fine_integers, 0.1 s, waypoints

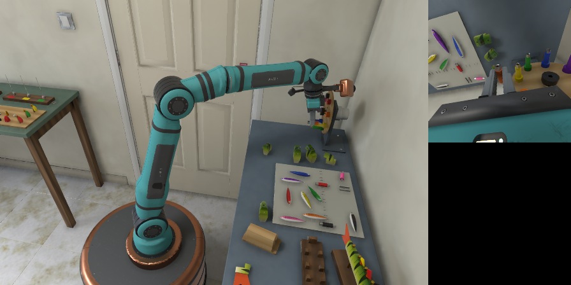R 693 381 186, 17 0 -98, -4 100 -1, 13. Base. Camera 518 -733 875, -18 77 -61, 97 22 0
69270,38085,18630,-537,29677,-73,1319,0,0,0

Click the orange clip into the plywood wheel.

70145,42739,20406,-291,29665,-1,19,38,11,1
